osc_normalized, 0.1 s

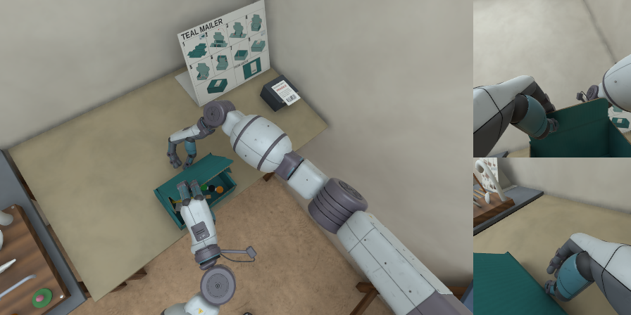R 805 -180 53, -46 41 -79, 85 45 -27, 14, tips 22 41 153, 30 76 154, 6 76 154. L 658 -126 242, 74 -36 -57, -63 -6 -77, 0, tips 21 -49 153, 29 -67 155, 6 -67 153. Base. Camera 487 8 950, 22 -37 -90, -62 -77 16

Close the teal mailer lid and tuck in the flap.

[0.000, 0.000, 0.000, 0.000, 0.000, 0.000, 0.76, 0.000, 0.000, 0.000, 0.000, 0.000, 0.000, 0.000, 0.000, 0.000, -0.008, 0.001, -0.013, 0.000, -0.099, 0.000, 1.00, 0.000, 0.000, 0.000, 0.000, 0.000, 0.000, 0.000, 0.000, 0.000, 0.000, 0.000, 0.000]
